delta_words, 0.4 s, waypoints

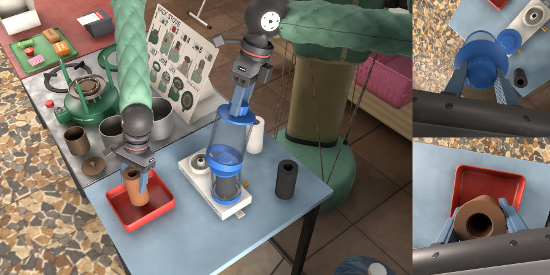R -256 894 691, -18 94 -29, -84 0 54, 58. L 45 591 669, -26 93 -24, 45 34 83, 43. Base. Camera 1002, -4 72 70, 100 5 0

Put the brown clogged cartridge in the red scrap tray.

R down 22 away 1 tipaway 0 close 18 L right 1 up 1 away 1 tipaway 0 close 12 B500500500
